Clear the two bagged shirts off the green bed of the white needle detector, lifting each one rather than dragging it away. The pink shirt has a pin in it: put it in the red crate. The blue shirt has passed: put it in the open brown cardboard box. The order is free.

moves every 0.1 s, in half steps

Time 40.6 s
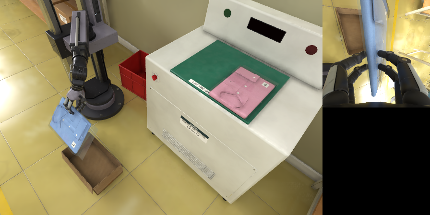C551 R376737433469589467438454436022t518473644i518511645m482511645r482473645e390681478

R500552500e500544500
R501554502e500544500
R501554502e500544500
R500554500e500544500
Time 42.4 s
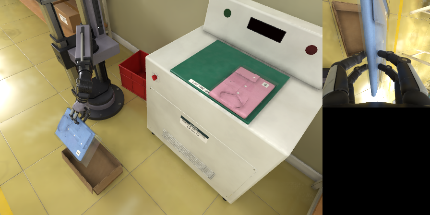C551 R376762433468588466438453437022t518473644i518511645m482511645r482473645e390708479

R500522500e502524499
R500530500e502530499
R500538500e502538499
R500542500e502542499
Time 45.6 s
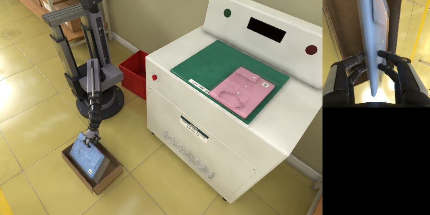C551 R376839433469589467438454436022t518473644i518511645m482511645r482473645e390784478

R500554500e500544497
R500552500e502544499
R500552500e502544499
R500552500e502544499
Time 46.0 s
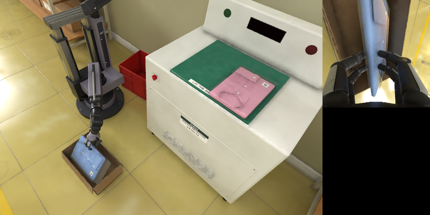C551 R376849433469589467438454436022t518473644i518511645m482511645r482473645e390794478

R500548500e503544500
R501542502e505544503
R501534502e505538503
R500522500e503526500
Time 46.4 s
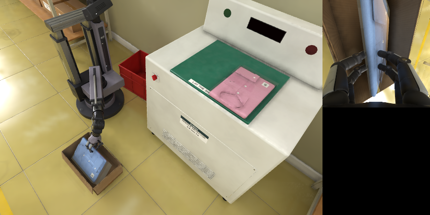C551 R376858433468588466438453437022t518473644i518511645m482511645r482473645e390803479

R500512500e500514497
R500508500e500508497
hold
hold
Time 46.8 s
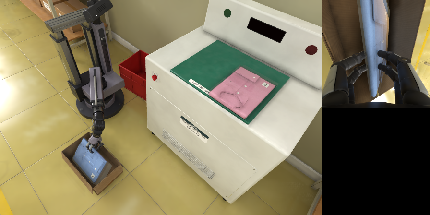C551 R376860433468588466438453437022t518473644i518511645m482511645r482473645e390805479

hold
R505502496504500499500
R507506496507500496500
R509508498509500492500
R505510503509498489500
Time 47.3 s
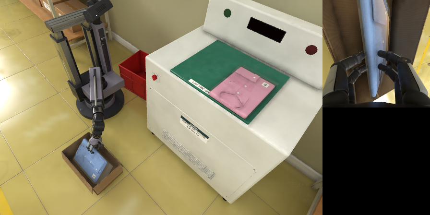C551 R378861433471591470437458435022t518472644i518510645m482511645r482473645e390805476

R503512503511498488500
R503516503514500488500
R501516502515500487500t500519493i500472482m500472482r500529490
R500514500514500486500i500474484m500474484r500531489
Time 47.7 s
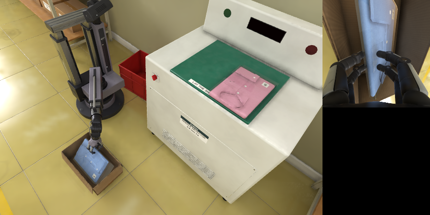C551 R378864434478595478434469431024t518468646i518508642m482508642r482469647e387805472

R499510498514500486500t500523492i500476486m500476486
R499510498512500487500i500478489m500479489r500536487
R497508497511500488500
R497508497511500491500i500480491m500481491r500537486
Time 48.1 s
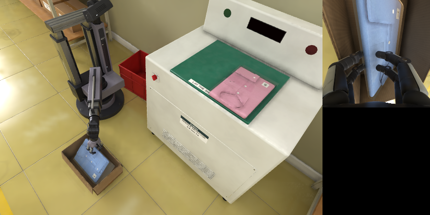C551 R379865434484597484433477430026t518464646i518506640m482506640r482466648e384805469

R497506497509500492500t500527492i500477488m500478489r500538485
hold
hold
hold
R496506495t500523494i500484494m500485494r500534488
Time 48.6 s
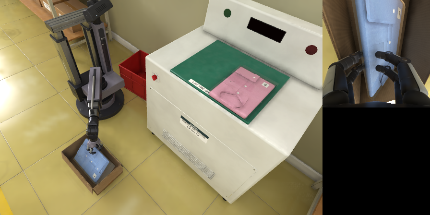C551 R379865434485598485433479429026t518463646i518506639m482505639r482465648e384805468

R495506494t500504501i500511507m500511507r500511498
R492504491505500496500t500483502i500543510m500543510r500483501
R491502489503500497500t500477500i500552508m500556507r500473499
R491500489502500499500t500475499i500548500m500548500r500467498
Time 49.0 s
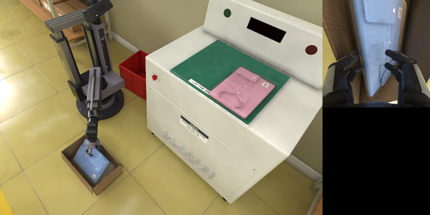C551 R377866433486598486432480429073t518449649i518539650m482539650r482451649e382805466

R494498492500500500500t500487498i500525497m500524497r500477495
R493498495i500510498r500484495
R495500497502500499500
R496502495r500496499
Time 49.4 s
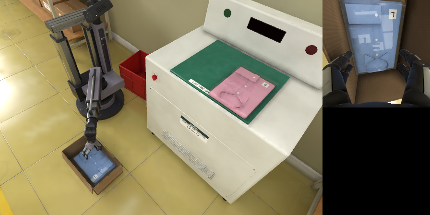C551 R376866431486598486432480429110t518437647i518563647m482563647r482429645e381805464

R497502497502500499500t500501500r500499500
R497500497502500499500r500504501
R497500497502500499500r500508502
Rr500508502
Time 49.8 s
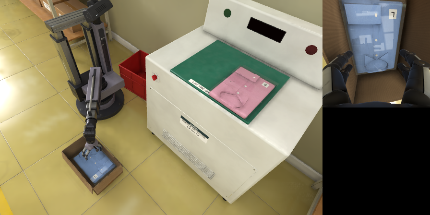C551 R375866431487598487432482429109t518437647i518563647m482563647r482431645e380805463

R497502500
hold
hold
hold
R500498500
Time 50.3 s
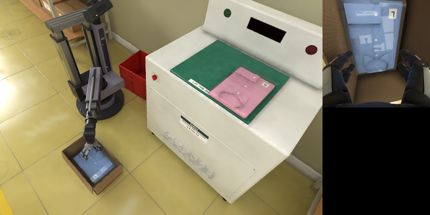C551 R375866431487598488432482429109t518437647i518563647m482563647r482436646e380805463

R500494500
R500486500e499486498
R500480500e499480498
R500474500e499474498
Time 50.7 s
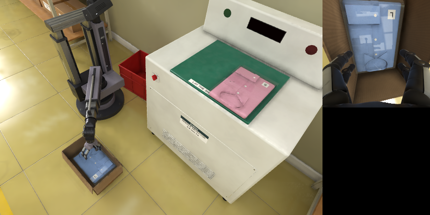C551 R375863431487598488432482429109t518437647i518563647m482563647r482436646e380803463

R500468500e499466498
R500462500e499462498
R500454500e499458498
R500450500e500456500
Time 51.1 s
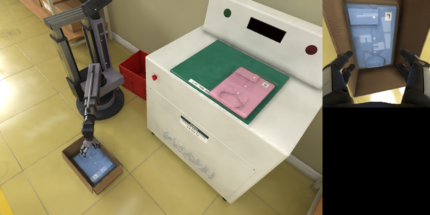C551 R375854431487598487432482429109t518437647i518563647m482563647r482436646e380795463

R500442500e501456502
R500442500502502499500e501456502
R500442500e500456500
R500446500e499456498
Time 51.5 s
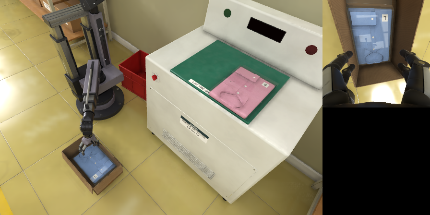C551 R375844431487598487432482429109t518437647i518563647m482563647r482436646e380785463

R500444500e500456500
R500444500e500456500
R500442500e501456502
R500442500e501456502
